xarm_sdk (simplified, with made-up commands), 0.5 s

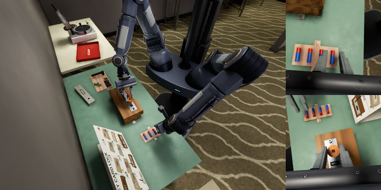R 440 -119 141, 27 44 -85, 85 -52 0, 27. L 437 96 56, -20 -47 -86, -92 40 0, 25. Base. Camera 805 263 783, -51 -40 -76, -60 80 -1
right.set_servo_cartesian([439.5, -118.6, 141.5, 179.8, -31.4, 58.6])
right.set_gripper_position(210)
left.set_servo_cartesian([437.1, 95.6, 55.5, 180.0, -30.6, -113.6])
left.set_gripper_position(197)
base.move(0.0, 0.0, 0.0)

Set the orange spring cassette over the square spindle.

right.set_servo_cartesian([436.1, -114.1, 130.2, 180.2, -31.5, 59.5])
right.set_gripper_position(9)
left.set_servo_cartesian([437.1, 95.5, 55.5, 179.9, -30.6, -113.6])
base.move(-0.2, 0.1, 0.0)
